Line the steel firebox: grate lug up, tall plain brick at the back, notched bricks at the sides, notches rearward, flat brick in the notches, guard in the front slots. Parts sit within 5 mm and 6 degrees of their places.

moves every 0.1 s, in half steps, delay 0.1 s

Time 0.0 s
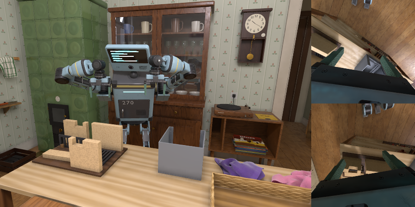C513 R405566564500600501599500512110e333531581 L497557548499600499599501511110e560520591

hold
R500496500e501506494 L500496500e501506496
R500486500e505516481 L500484500e502512486
R500472500e509514476 L500470500e500508484
R500460500e513506478 L500460500498500500500e496498484
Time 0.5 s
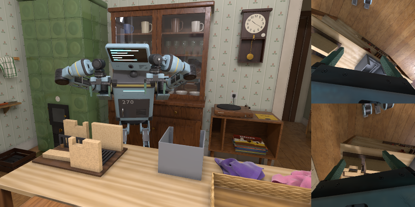C513 R405563564500600500599500512110e333533579 L497554548499600499599501511110e560521590

R500448502498500500500e517498477 L500450502e492492485
R500452502e514490484 L500450502e492484489
R500460500e509484491 L500458500e493478493
R498462500e507478495 L498462500e493474497
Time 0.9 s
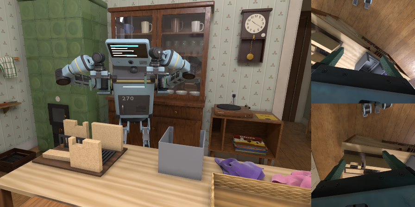C513 R405553564500600499599500512110e336532575 L497543548499600498599501511110e559519587

R500460502e506474497 L500460500500500498500e494474499
R500462502e504470501 L500462502e494474499
R500458500e503462506 L500458502498500500500e494470501
R500458500e502458510 L500458500e494470503
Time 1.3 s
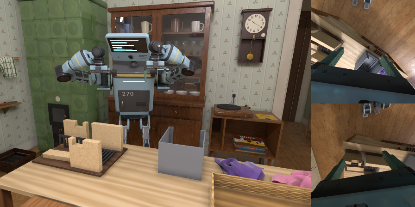C513 R405544564500600499599500512110e338527574 L497534549500600498599500511110e557513587

R500460500e500458510 L500458500e492470501
R500460500e500460512 L500460500e490470503
R500458500e502458514 L500460500e489468506
R500466500e500458516 L500466498502500500500e489468510
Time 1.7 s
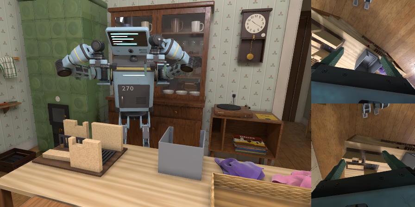C513 R405534564500600499599500512110e338517577 L497524549499600497599501511110e555507587

R500480498e499466518 L500482498e492472511
R499496496502502500500e500484510 L499500496502500500500e495488507
R499504496 L499506496502500500500
R500504498502500500500
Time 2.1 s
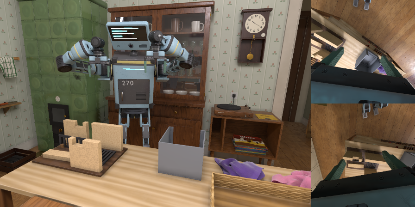C513 R405531564500600501599500512110e338510580 L497522548500600499599500511110e554501590

L500492500
hold
hold
B501501500
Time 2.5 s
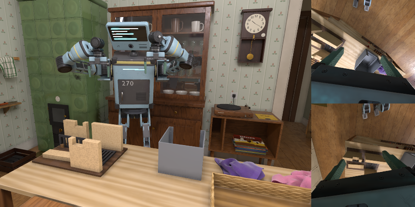C513 R405531564500600501599500512110e338511580 L497522548500600499599500511110e554502589

B504504500
B508508500
B512513500
R504500497 B515517500
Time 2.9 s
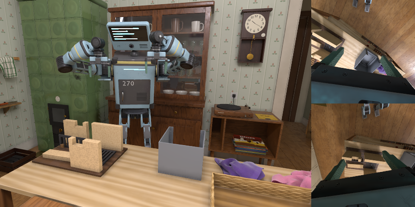C513 R407531562500600501599500512110e340511578 L500522546500600499599500512110e555502588

B518521500
B522524500
B525527500
B527529500
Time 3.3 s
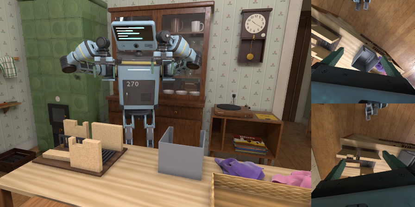C513 R418531555500600500599500512110e349511572 L510522539500600499599500512110e565501581

B529532500
B531534500
B532536500
B533537500
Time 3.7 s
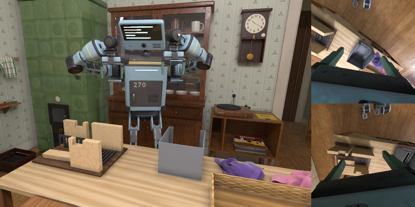C513 R434531543500600501599500512110e365511560 L526522527500600499599500512110e580501570

B534537501
B534537501
B534537500
B533536500
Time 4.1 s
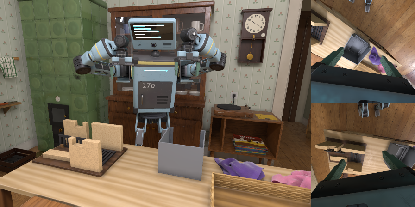C513 R452531530500600501599500512110e383511547 L545522514500600499599500512110e599501557

B532535500
B530533500
B529531500
B526529500
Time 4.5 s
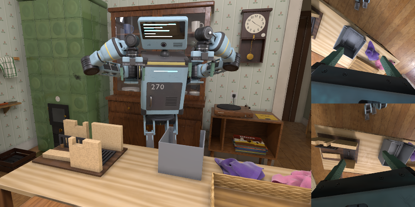C513 R469531518500600501599500512110e400511535 L562522502500600499599501512110e616501545

B523526500
B520522500
B518519500
B514515500
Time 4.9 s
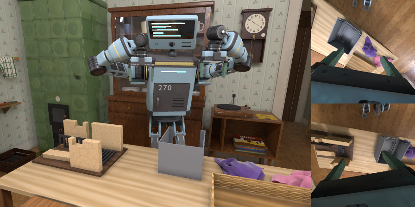C513 R482531509500600501599500512110e413511526 L574522493500600499599501512110e629501536

B510511500
B506507500
hold
hold
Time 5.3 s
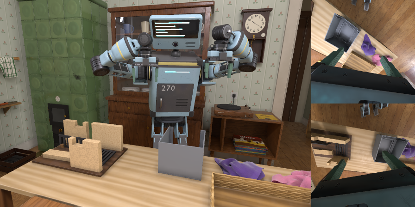C513 R486531505500600501599500512110e419511522 L579522490500600499599501512110e634501531

hold
hold
hold
hold
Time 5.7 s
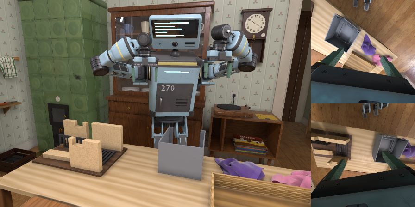C513 R486531506500600501599500512110e418511522 L578522490500600499599500512110e634501531

R500500500500502500500
R498504498500506500500
R499508494502512498500
R499512490502520498500
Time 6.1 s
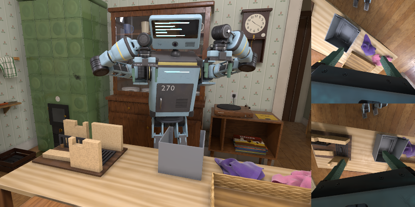C513 R486531505500600501600500509110e418511522 L578522490500600499599500512110e634501531

R496516486502526498500
R496520484504532497500
R493524481503540495500
R490530477503546495500e487510510
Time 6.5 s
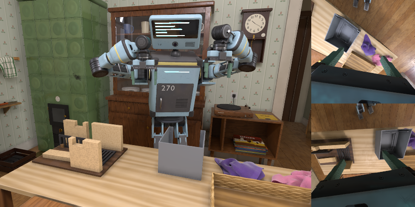C513 R485535502503600503599498487110e417513522 L578522490500600499599500512110e634501531

R490534475506552497500e484508513
R488538474506558497500e484510513
R484542472506562497500e482514515
R479548471506566497500e482518515
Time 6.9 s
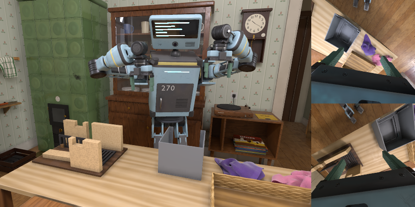C513 R483543497507600505585497448110e414515525 L578522490500600499599500512110e634501531

R477550469506570499500e480516517
R471558470508574499500e479518519
R467558471508576499500e479516521
R463564471508578501500e479518521
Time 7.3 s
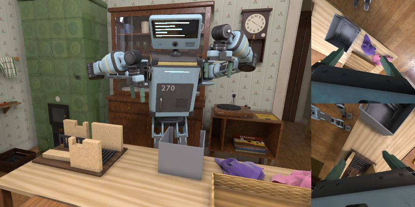C513 R477555490511599506545500411110e410519529 L578522490500600499599500512110e634501531

R459564472507580503500e481516521
R454568475507580503500e479516523
R448568477507580503500e480514525
R445570484507580505500e480516525
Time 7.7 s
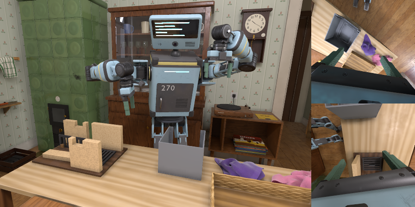C513 R468570484512599505486507401110e405523533 L578522490500600499599500512110e634501531

R443568486507580505500e482514525
R442568491507576505500e482514525
R440564493505574505500e482510527
R439566499503572508500e484510525
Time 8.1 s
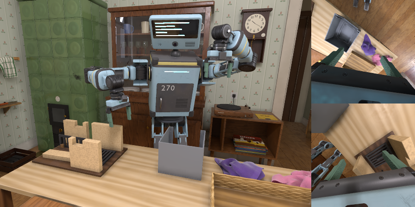C513 R455585481511599504432510427110e401526539 L578522490500600499599500512110e634501531

R438560501503568508500e484508527
R440558507503562508500e485510524
R443552509501558508500e485506524
R445550512501554508500e487506522
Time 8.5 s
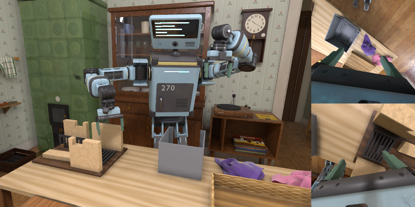C513 R442598482507600502405507470110e398528544 L578522490500600499599500512110e634501531

R449542512501550506500e489504520
R453538511501544506500
R459534512499538506500
R465528511499532504500
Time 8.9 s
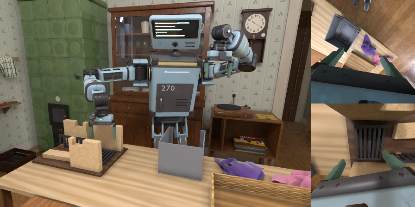C513 R431608484502600501400502506110e395529548 L578522490500600499599500512110e634502531

R471522510500526502500
R477516510501518504500
R485512506499512504500
R492506503498508502500
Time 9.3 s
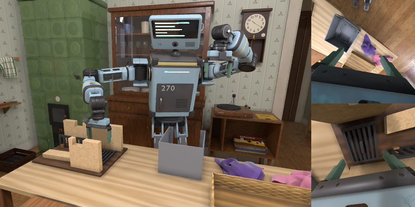C513 R425612486500600501403500524110e394530551 L578522490500600499599500512110e634502531

R496502501
hold
R500500500
hold
R500504500502500500460
